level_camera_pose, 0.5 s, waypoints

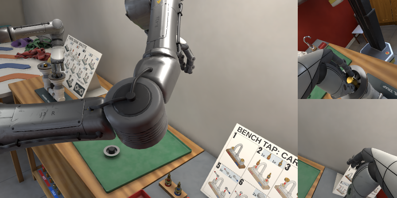R 80 354 770, 0 100 0, 89 0 47, 104, tips 9 -10 133, 25 112 135, 7 113 135, -11 113 131. L -460 655 1311, 1 100 0, -24 0 97, 10, tips 16 -35 134, 29 -66 136, 6 -56 132, -11 -47 60. Base. Camera 843, 3 51 86, 100 -5 0
R520588443500600500589500547104t500500500i500500500m500500500r500500500 L385664578501600500476500597010t500500500i500500500m500500500r500500500 B500500500

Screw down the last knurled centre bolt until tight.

R520588442 L385664578501600500476500597025t499505500i497496499m501484504r500503509
